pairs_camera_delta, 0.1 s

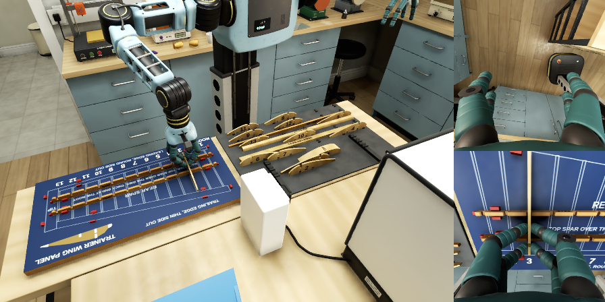R -125 24 853, 3 75 66, -92 28 -27, 0, tips 19 -7 130, 19 7 130, -19 7 130, -19 -8 130. L 680 -526 1132, 3 75 66, -83 38 -40, 112, tips 19 66 131, 19 -66 131, -19 -66 131, -19 66 131. Base. Camera 1482, -3 -75 -66

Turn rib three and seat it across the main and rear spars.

R: position x=+0 y=+1 z=+0 rotation rx=+0.0 ry=+0.1 rz=-0.1 thumb thumb_x=+0 thumb_y=+11 thumb_z=-5 index index_x=+0 index_y=-17 index_z=-9 middle middle_x=+0 middle_y=-17 middle_z=-9 ring ring_x=+0 ring_y=+17 ring_z=-9 | L: position x=+0 y=+0 z=+0 | base forward=+0 left=+0 turn_left=+0.0
